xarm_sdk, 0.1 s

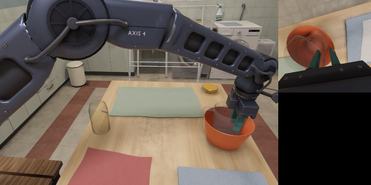R 939 384 127, 0 7 -100, 0 -100 -7, 30. Camera 669 -157 560, -11 86 -50, 99 11 -3
arm.set_servo_cartesian([939.0, 384.0, 126.8, -176.2, 0.1, 0.1])
arm.set_gripper_position(230)

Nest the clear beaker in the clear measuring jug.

arm.set_servo_cartesian([932.8, 382.9, 161.5, -176.2, 0.2, 0.0])
